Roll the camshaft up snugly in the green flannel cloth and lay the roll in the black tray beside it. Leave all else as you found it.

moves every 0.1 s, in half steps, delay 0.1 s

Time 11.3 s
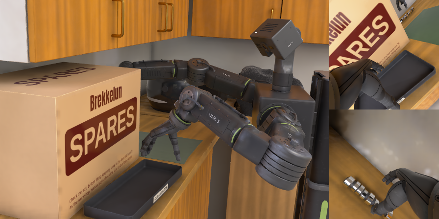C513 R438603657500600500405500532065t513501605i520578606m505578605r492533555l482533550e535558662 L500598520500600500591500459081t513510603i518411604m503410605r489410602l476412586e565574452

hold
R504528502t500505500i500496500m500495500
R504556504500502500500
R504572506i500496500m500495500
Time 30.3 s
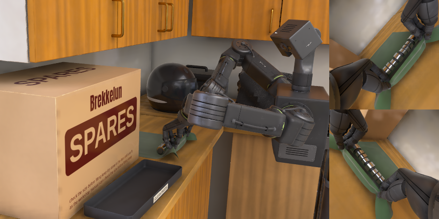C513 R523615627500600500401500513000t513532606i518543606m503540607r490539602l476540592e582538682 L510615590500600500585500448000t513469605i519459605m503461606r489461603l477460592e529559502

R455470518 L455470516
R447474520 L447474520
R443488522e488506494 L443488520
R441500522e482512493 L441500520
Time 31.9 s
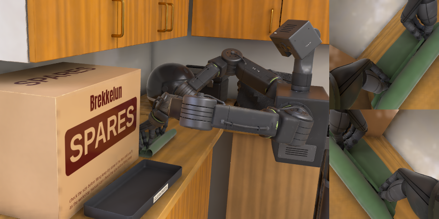C513 R498620635500600500401500513000t513532606i518543606m503540607r490539602l476540592e573548681 L485620599500600500585500448000t513468605i519458605m502461606r489461603l477460592e524564514

hold
R498498502t500510496i500493497m500497498r500501500l500501500 L496500500t500489497i498506498m501502499r500499500l499499500
R494492502t500503498i500501500m500505499r499507501l499506501 L492494502t500497499i499498500m500495500r500494500l496491501
R492474502t499494499i500509500m500512499r499513501l499514501 L492476502t500506500i500489501m500487500r499486500l498484501
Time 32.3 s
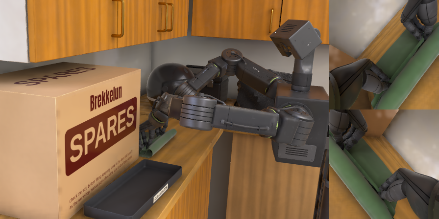C513 R498620636500600500401500513000t513532605i518543606m503540607r490539602l477540592e573548681 L485620599500600500585500448000t513468605i519458605m503461606r489461603l477460592e524564514

R496456500500500502500t499491499i499512499m501515499r500514500l500516500 L496456502500500502500t500509499i500487500m500485499r499485500l501486500e504474504
R508452494500496514500t499490500i499512499l501510499 L510452500504494512500i500487500m501489500r500489500l502492499e508472492
R522458487503494526500t500494500i500506500r501506499 L524458497511488524500i500493499r501494500l501495499
R533472481503492536500t500498500m500502500l501502499 L538470495515484533500t500502500i500498499l501497499
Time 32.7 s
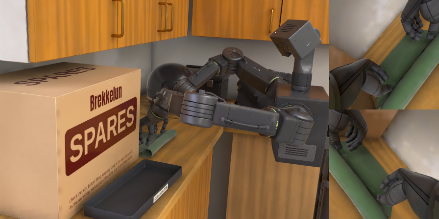C513 R496615636499600500401499513016t512525604i518554605m504554605r489553602l476555592e574546681 L483615599498600500586502448016t513475604i518446606m503446605r489446602l476445592e524561514

R539478477503492542500r500502500 L546478494517484537500
R541482473504490544500e521510525 L548482494519482539500
R541484473504490544500e517516525 L548484494519482539500
R541484471504490544500e511522522 L550484494519482539500e498500504
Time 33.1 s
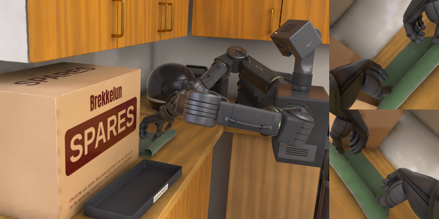C513 R501611633477597502403477508020t513523604i518556605m504556605r490556602l477557591e579546685 L489611599478597508587523457020t513477604i518444605m504445606r490444602l477442591e525560510

R539486473501490542500e507528520 L548484494519484537500e498490514
R529490479501494530500 L536488497515488527500e499486518
R518494489 Le498492512
hold
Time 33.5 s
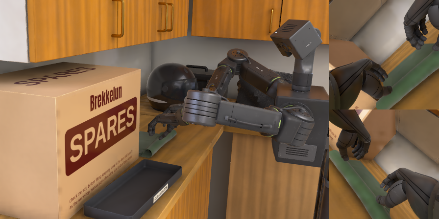C513 R506608628455589502411455503020t512523604i518556605m504556605r490556602l477557591e581549688 L496608598458589515584545469020t513477604i518444605m504445606r490444602l477442591e525560511

hold
hold
hold
Lt503498500i500496501m500499500
Lt523488498i501483501m500490503r499496501
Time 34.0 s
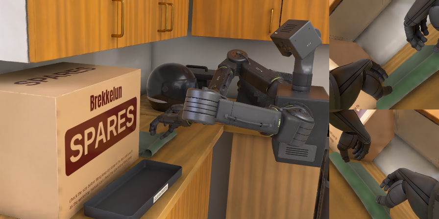C513 R507608628453588502412453503020t512523604i518556605m504556605r490556602l477557591e581550689 L496608598455588516583547471020t513477604i518444605m504445606r490444602l477442591e525559512

Lt539472487i502459494m499464502r498477502l497492500
Lt538458474i504447481m500440489r497454494l493478496
Lt517452464i503459479m500443480r497445481l491466489
Lt497461468i502478485m501467482r498462481l493466483
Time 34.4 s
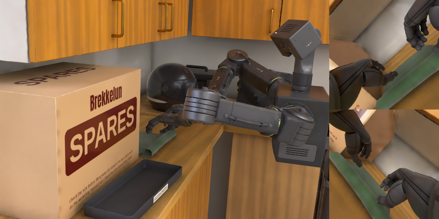C513 R507608628453588502412453503020t512523604i518556605m504556605r490556602l477557591e581550689 L496608598455588515583547471033t552453594i520405600m503408608r488420604l474433591e525559512

Lt492478481i501491492m501487490l496477484
Lt495491492i500495495m500495494r499493493
Lt495496498i500497496m500496495r500496495
Rt504501500i500504500 Lt495498500m500500499
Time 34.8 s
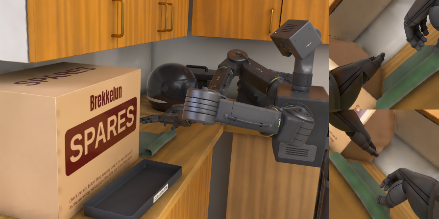C513 R507608628453588502412453503020t512523604i518556605m504556605r490556602l477557591e581550689 L496608598455588515583547471025t551415562i522382584m504373588r485381585l467398573e525559512

Rt524512498i501516501m500511503r500505501l500501500 Lm500501500l500499499
Rt539528487i502541493m499534503r498523502l497508500 Lm500497496
Rt538542474i504554481m500558491r497546494l493522497
Rt517548464i503543479m500554483r496554482l491534489
